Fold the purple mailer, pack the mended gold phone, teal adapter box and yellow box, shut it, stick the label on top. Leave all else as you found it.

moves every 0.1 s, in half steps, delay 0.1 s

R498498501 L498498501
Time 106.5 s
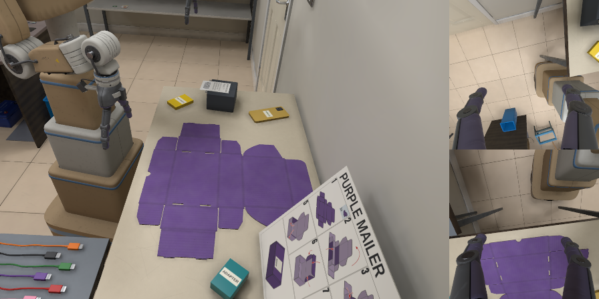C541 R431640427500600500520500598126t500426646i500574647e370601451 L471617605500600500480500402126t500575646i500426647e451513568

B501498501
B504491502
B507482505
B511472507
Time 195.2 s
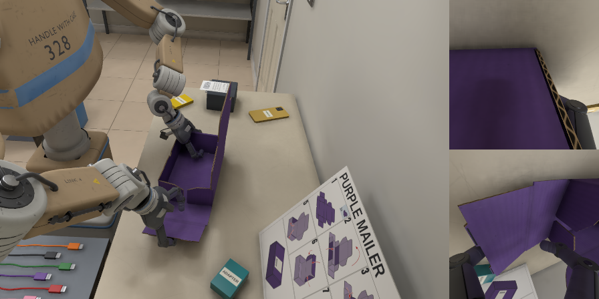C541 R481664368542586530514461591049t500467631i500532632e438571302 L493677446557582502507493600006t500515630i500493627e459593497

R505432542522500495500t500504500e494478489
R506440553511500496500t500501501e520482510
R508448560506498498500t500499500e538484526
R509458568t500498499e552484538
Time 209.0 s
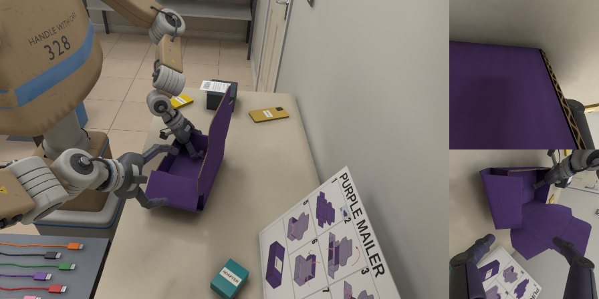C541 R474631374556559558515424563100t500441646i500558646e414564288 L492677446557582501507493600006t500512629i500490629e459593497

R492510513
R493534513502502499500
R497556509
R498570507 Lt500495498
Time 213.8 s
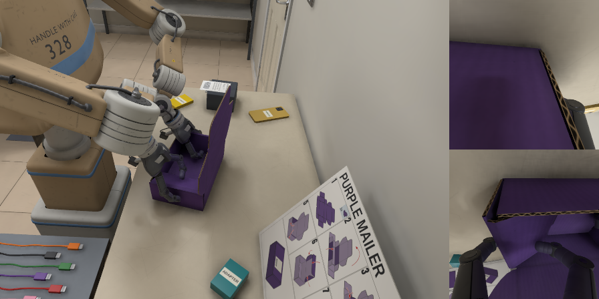C541 R479664396552585497525488596046t500461646i500524628e462580355 L492677446557582501507494600007t500512629i500489629e459593497

Rt500502500i500499500
R497498499498500501500t500501500i500500501
hold
R497504497497500499500
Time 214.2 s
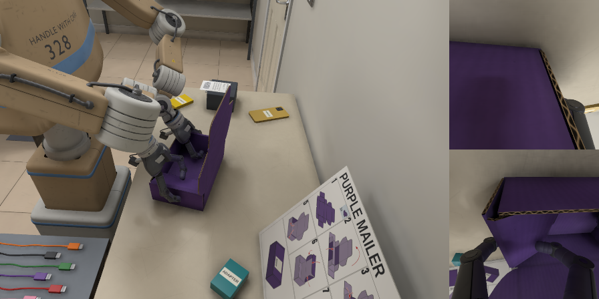C541 R479664395552585496526489596046t500462646i500524629e462579357 L492677446558582501507494600006t500512629i500489629e459593497

R498514494494500495500e499504517
R498522492494500494500e498504521
R497522490494500495500e498504515
R495518491497500497500e496506508
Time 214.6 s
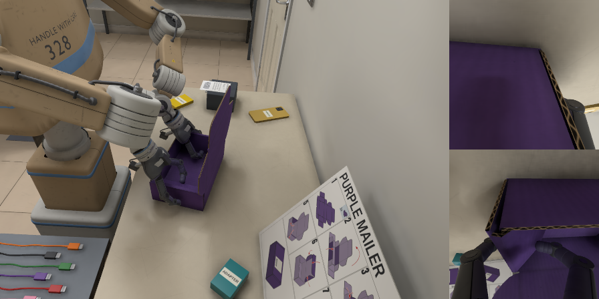C541 R479667394555583493525492596046t500462646i500524629e462580360 L492677446557582501507494600006t500512629i500489629e459593497

R496510495
hold
hold
L498498501500500500500
hold
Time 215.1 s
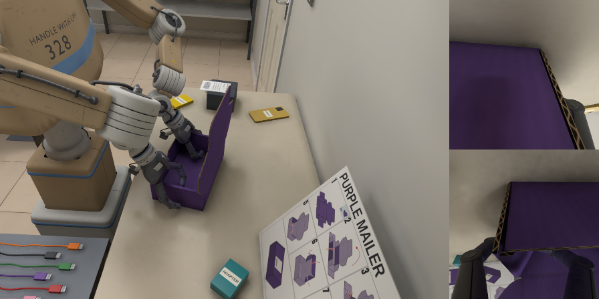C541 R479669393555583492525492596046t500462646i500525629e461581361 L492677446558582501507494600006t500512629i500489629e459593497

hold
hold
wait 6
R496508495499500498500 L497502499t500493496i500508497
R495520491499500496500 L497506499t500488493i500516492
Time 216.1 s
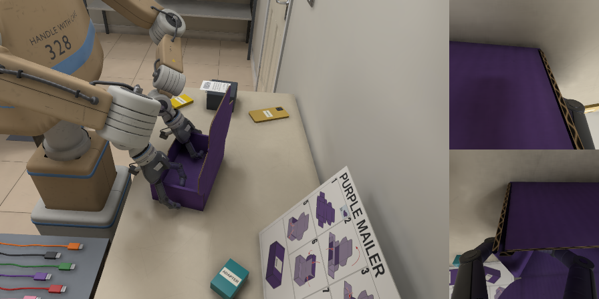C541 R479669393555583492525492596046t500462646i500525629e461581361 L492677446557582501507493600007t500512629i500489629e459593497

R495520491497500497500 L497506499t500483488i500523485
R498510492i500499499 L497506499502500499500
Rt500501500i500498499 Lt500483488
R499500496t500502500i500497499
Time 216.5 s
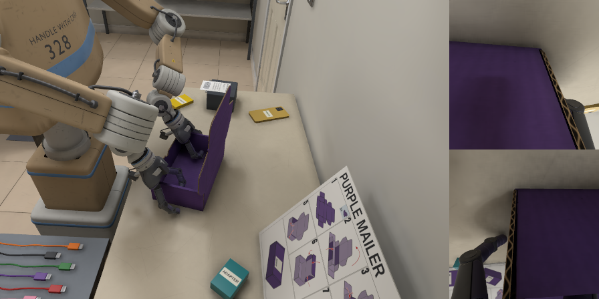C541 R478673392557582491525493597046t500462646i500525629e460583361 L492677446558582501508493599005t500512629i500490629e459593497

Rt500503500i500496499
R499496496t500504499i500495498
R497494497497500499500t500504499i500495498
R497494497494500500500t500503499i500495498
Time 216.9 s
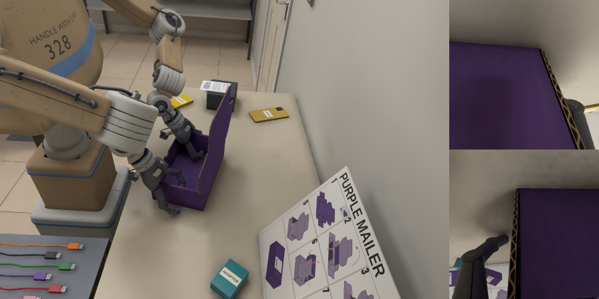C541 R479673391557582491525493597041t500466645i500523629e460583360 L492677446558582501508494599005t500512629i500490629e459593497

R497494497494500502500t500503500i500495498e502492518
R497494497494500502500t500506495i500488497e504488520
R497492497494500502500t500516485i500472494e504486520
R496494495492500502500t500519480i500472493e501492516
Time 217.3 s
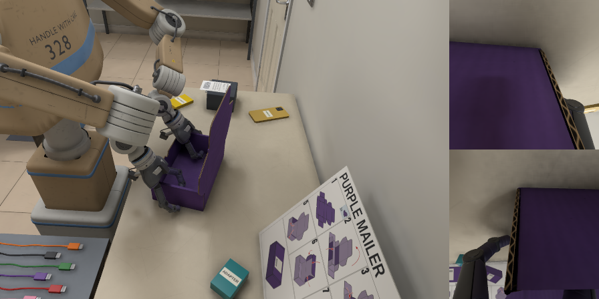C541 R478672391556582488525497597032t500472642i500521629e461583363 L492677445558582501508494600005t500511628i500489629e459593496

R498502492492500500500i500475491e498498515
R497510490492500500500t500508492i500476488
R496516489490502503500i500475487
R496520487490502503500t500510494
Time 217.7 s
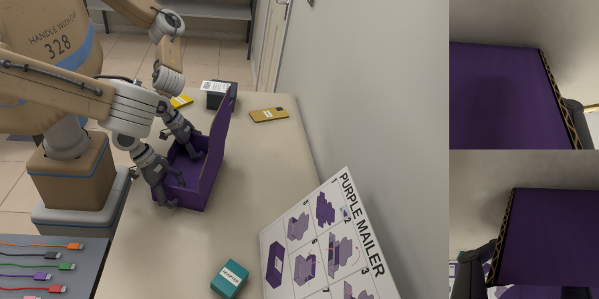C541 R478672392556581485525500597020t500479631i500516631e460582367 L492677445558582501507494600005t500511629i500489629e459593496

R494520487493500504500t500511494i500475489
hold
Rt500513494i500474489
hold
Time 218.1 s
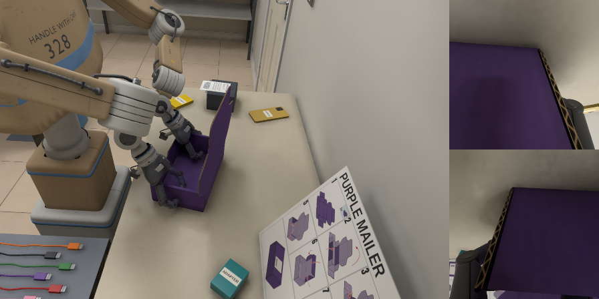C541 R479672392555582483525503597021t500478630i500515629e460582368 L492677445558582501507494600005t500511629i500489629e459593496

R493516485496500501500t500513493i500473488
R493510483498500501500
R495504483500498500500t500514493i500472487
R497500484502498499500t500514493i500471486
R498494486504498499500
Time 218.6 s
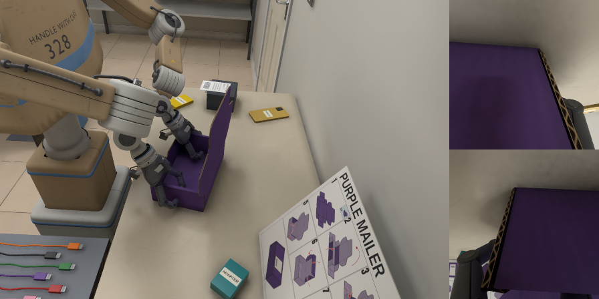C541 R479672391555582484525502597015t500481629i500512629e460582367 L492677445558582501507494600005t500511629i500489629e459593496

R498490492t500511494i500480488
R498490492i500479486
R498490494t500512492i500478484e504490501
R498490494i500477483e506484506
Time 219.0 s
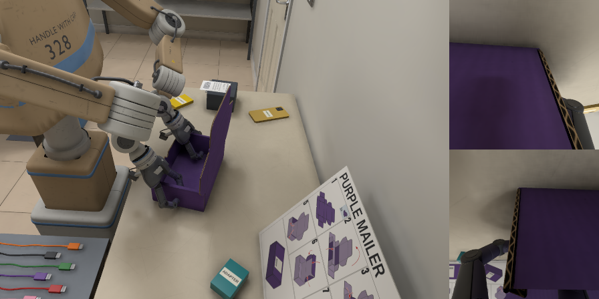C541 R479671390556582486524500597004t500485629i500506629e461581365 L492677445558582501507494600005t500511629i500489629e459593496

Ri500476481e505484509
R498492494t500512491
R498492492i500475480
R498492492
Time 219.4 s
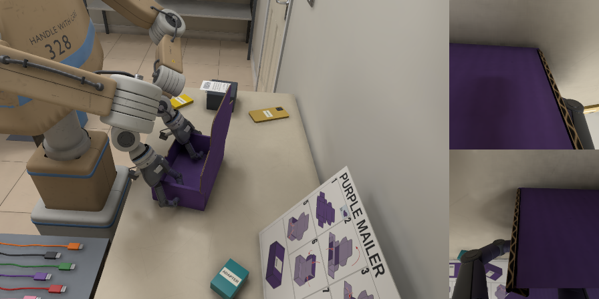C541 R479670390556582486524500597004t500485629i500506629e462579366 L492677445557582500507494600005t500511629i500489629e459593496

hold
R498494492
hold
hold
R498502494
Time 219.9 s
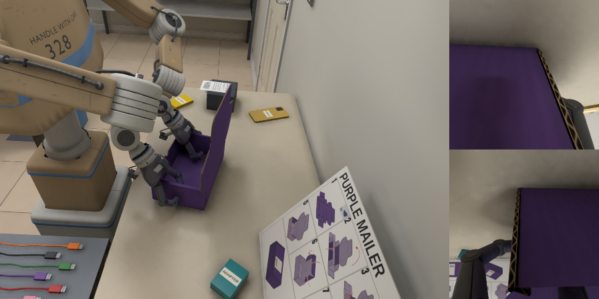C541 R479670390556582486524500597004t500485629i500506630e462578366 L492677445557582500508494600005t500511629i500489629e459593496

R498508494496500501500
R498512494494500502500e497502511
R497512497494502500500
R497512497494502500500
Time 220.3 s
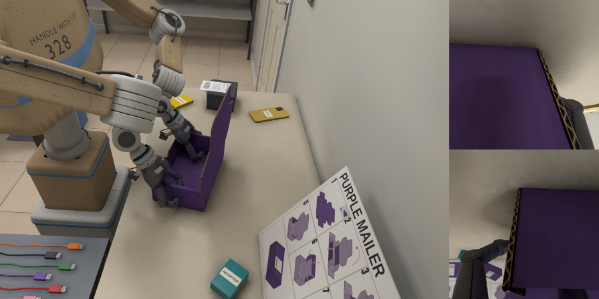C541 R479672390555582485524502597004t500485629i500506630e461579368 L492677445558582501508494600005t500511629i500489629e459593496

R497514497494500502500
hold
Ri500476483
hold
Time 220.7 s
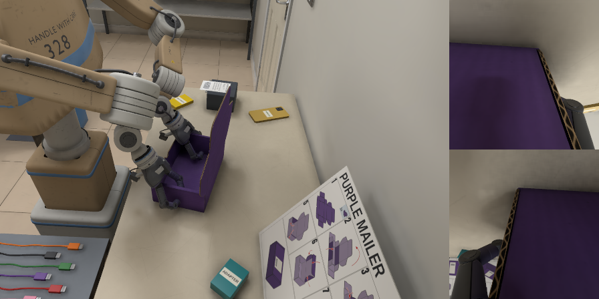C541 R479673390555581482524505597005t500484628i500505628e461580370 L492677445558582501507493600005t500511629i500489629e459594495

hold
R494514494498500501500t500511494i500480487
R493516492496500501500t500508496i500483491
R493520492t500506498i500486494
R495522491t500505499i500488495
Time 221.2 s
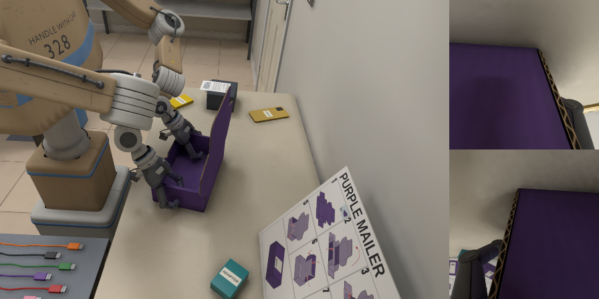C541 R479673390555581482524505597005t500484627i500505628e461580370 L492677445558582501507493600005t500511629i500489629e459594495

R496518493498500501500t500504500i500489495
R496516493t500503500
R496516493t500502499i500490495
R496516493t500502499i500491496
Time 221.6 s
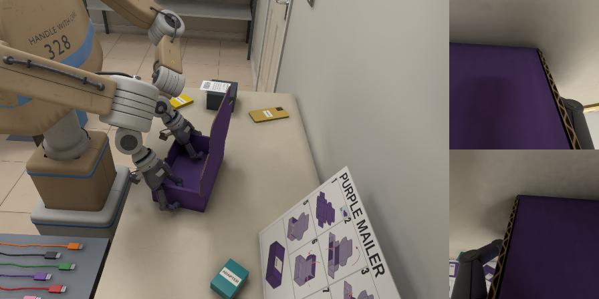C541 R479676390554582481524506597005t500483628i500505629e460581370 L492677445558582501507493600005t500511629i500489629e459594495

R496516493
hold
Rt500502500i500492497
hold
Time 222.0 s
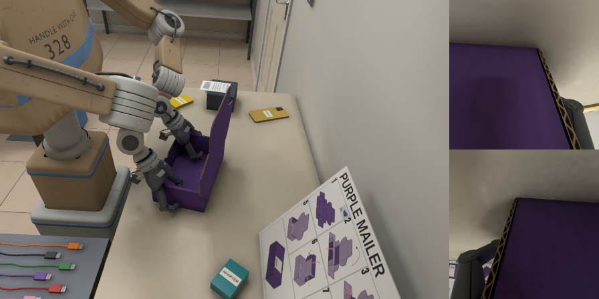C541 R479677390553582480525508597006t500483628i500505629e460582370 L492677445558582501507493600005t500511629i500489629e459594495

hold
R499502490t500504498i500490494 L499500503500512500500t500486490i500520489
R501494491501496496500t500505498 L501494502500524500500t500488492i500518492
R514490498501490496500i500489493 L500490508t500490493i500515493
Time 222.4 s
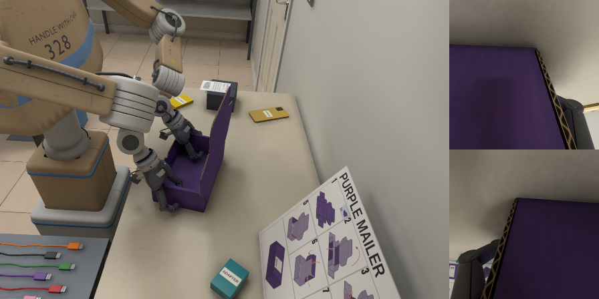C541 R479676390553583480525508597006t500483628i500505630e460582370 L492677445558582499512493599005t500511629i500490629e460593496

R527490506501482496500 L498490521497506499500t500490493i500512493
R537492518501476496500t500507498i500487493e511484474 L496492533496494499500t500490493i500511493
R541496523501474497500e509490463 L496494539496486499500t500491493i500510494
R538502522504476499500e506496460 L496500533496484499500
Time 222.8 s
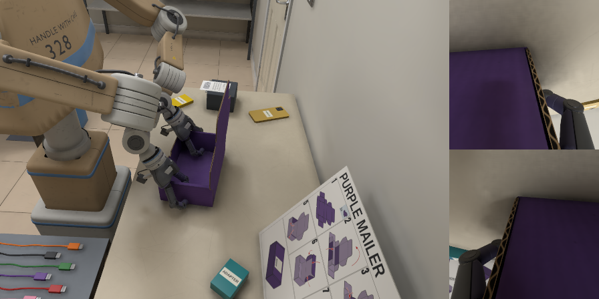C541 R485675393556582485514508599005t500483629i500505630e461579369 L492675449558582501511491599005t500512630i500490630e460592499

R530504516504480499500e504500465 L496504526496488499500t500491493i500509494
R517502507 Li500509495
R506500500501494497500 Lt500492494i500508495
L495502506
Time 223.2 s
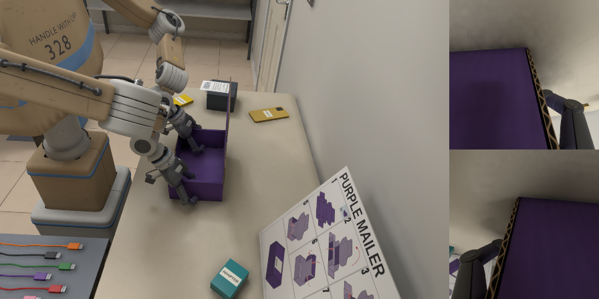C541 R490676396556582492504507600005t500483629i500505631e462579364 L492676453556583507501491600005t500512630i500491630e458595500

hold
Rt500505498i500489494 Lt500493495i500506496
R499498496t500502499i500496498 L495500506t500498499i500502499
R499496496t500499500i500501500e499506484 L495496506t500501500i500499500
R499494496t500497500i500503500e499508477 L495494506t500503500i500497500
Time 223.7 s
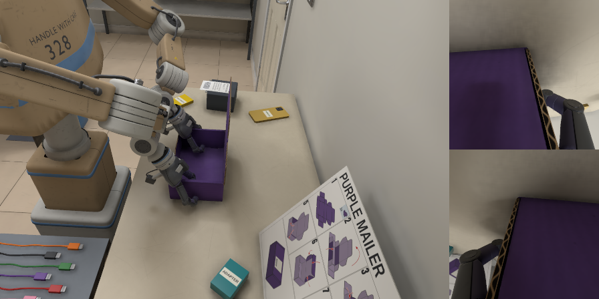C541 R490676397557582492504507600006t500483630i500505631e462579364 L492676453556583507501491600006t500513631i500490631e458595500

R497486497t500495500i500505500e502502474 L495488504t500505499i500495500
R488460495511498501500t500485500i500522499e510478459 L487460504485504500500t500516500i500482499
R478428496521498506500t500483506i500537505 L476428503477502505500t500521504i500473509
R472408496528498508500t500482513i500533509 L470406505471502509500t500519509i500477510e509470562
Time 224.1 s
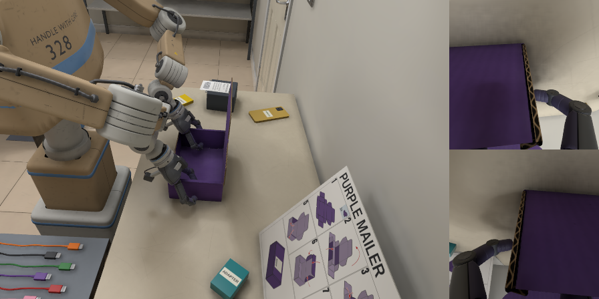C541 R489671396556583495503503600031t500472630i500519632e462579359 L491671454555583502502497600029t500524631i500479631e459594504

R469400489528498510500t500491509i500516508 L471400513472502511500t500512509i500486508e522442558
R470414465520498517500i500502505 L475412535482502516500t500506506e532414561
R473430439511498522500i500497502 L477430562492502521500i500498502e525398574
R475444420506498525500i500497501 L480442582498502526500e507392588
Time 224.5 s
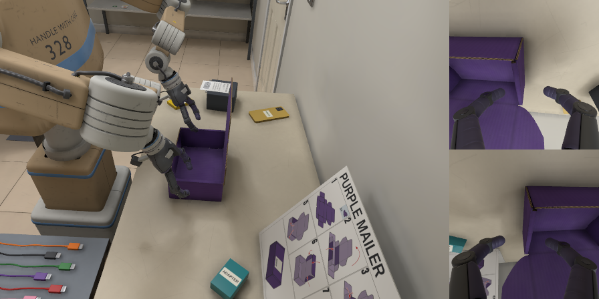C541 R483653391547587510503487599066t500460641i500543641e464566342 L485653458547587487503513599064t500541641i500460641e462584516

R476450417503498524500 L479450586500502525500e491398591
R483468447501498516500t500499500 L484468555499502517500e487434559
R491486480 L492486521500502508500e495474523
hold
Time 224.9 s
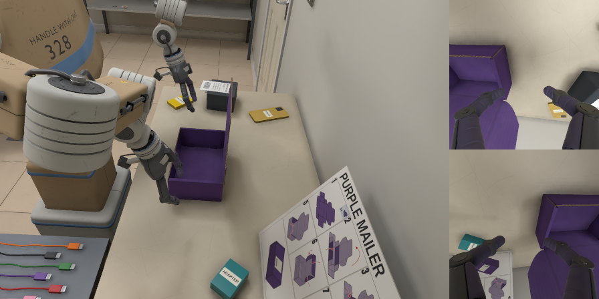C541 R479645378535593512503486599064t500460641i500540642e458555322 L482645472535592486503514599065t500541641i500459642e462565532

hold
hold
hold
R497498499
R497498497
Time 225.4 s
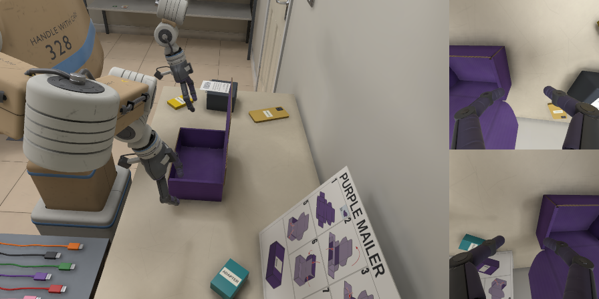C541 R479645378535593512503486599065t500459641i500540642e458555322 L482645472534593486503514599065t500541641i500459642e462564532

hold
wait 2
Rt500498501i500502501
Rt500490505i500509504
Rt500478507i500520506
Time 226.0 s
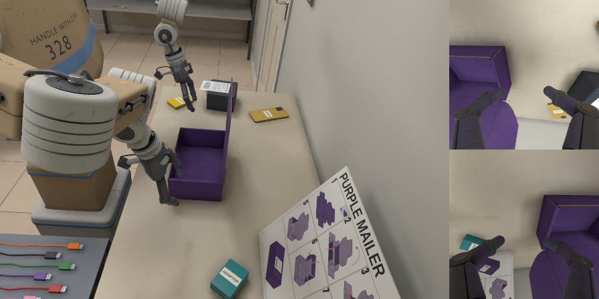C541 R479645378535593512503486599066t500459641i500541642e458555321 L482645472534593486503514599065t500541641i500459642e462564532

Rt500473504i500528504
Rt500478500i500522501
Rt500488498i500512499
Ri500504499
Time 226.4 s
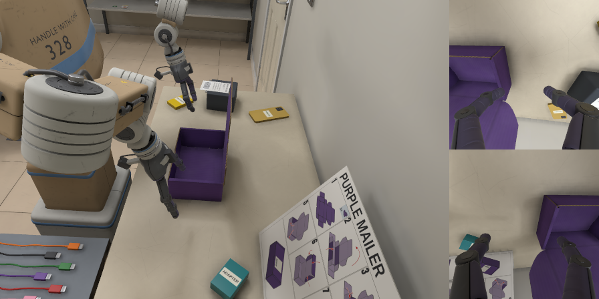C541 R479645378535593512503486599124t500429647i500570648e458555321 L482645472534593486503514599065t500541641i500459642e462564532

hold
Rt500501500
Rt500501500 Lt500502501i500499501
Lt500510505i500491504
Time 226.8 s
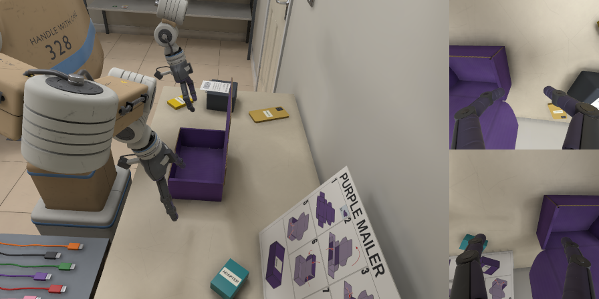C541 R479645378535593512503486599126t500425646i500574647e458555321 L482645472534593486503514599065t500541641i500459642e462564532

Lt500521506i500480505
Lt500527503i500472503
Lt500522500i500478501
Li500487499
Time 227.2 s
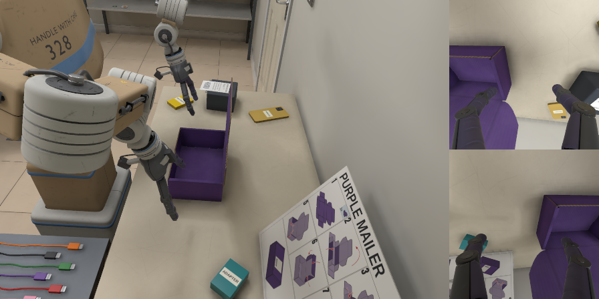C541 R479645378535593512503486599126t500426646i500574647e458555321 L482645472534593486503514599107t500563647i500439647e462564532

hold
hold
hold
L506500553499484509500t500488500i500512500
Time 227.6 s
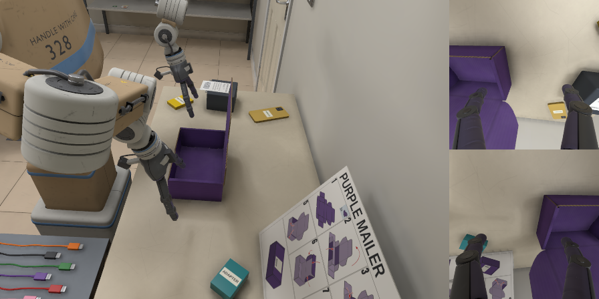C541 R479645378535593512503486599126t500426646i500574647e458555321 L482645472534593486503514599126t500575646i500426647e462564532

L514500605500468519500
L517500633498460521500t500490499i500511499
L517498633500460521500t500493499i500510499
L516498629502460520500t500494500i500505500
